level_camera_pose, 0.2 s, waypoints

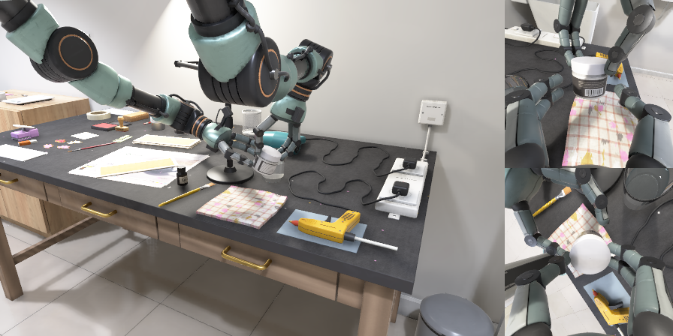R 43 273 818, -38 92 7, 83 30 46, 49, tips 0 -33 145, 12 34 146, -12 34 146. L 5 296 834, 84 38 -38, -38 -8 -92, 76, tips 0 47 145, 12 -46 146, -12 -46 146. Camera 406, 0 36 93, 100 0 0
R511568455462592507583530546049t500500500i500500500m500500500 L501574458584538462462492408076t500500500i500500500m500500500

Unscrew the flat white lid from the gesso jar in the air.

R502564460466594505583527550036t500531489i500475494m500475493 L501574459584538462462492408077t500501500m500500501
